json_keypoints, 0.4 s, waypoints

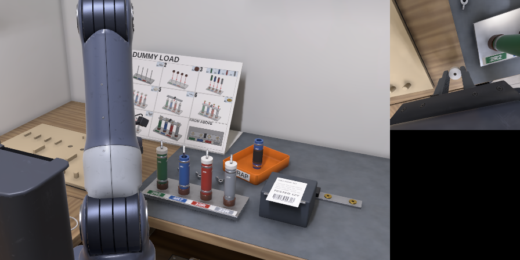R 387 199 41, 0 0 -100, 0 -100 0, 29. Camera -504 -400 652, 84 36 -41, 40 -92 1
{"arm": {"points": [387.0, 199.1, 161.2, 387.1, 223.6, 41.2, 387.3, 174.8, 41.2]}}

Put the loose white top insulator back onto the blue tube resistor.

{"arm": {"points": [397.2, 153.6, 295.4, 397.1, 164.4, 175.4, 397.2, 142.6, 175.4]}}
